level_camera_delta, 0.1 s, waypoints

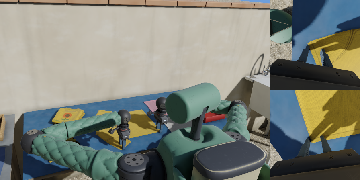R 224 921 1370, 0 100 0, -39 0 92, 36. L -31 921 1172, 0 100 0, -39 0 92, 38. Base. Camera 1736, 2 41 91, 100 -5 0

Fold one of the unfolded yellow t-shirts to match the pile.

R498501505500500500464 L498501504501499499490 B500500500
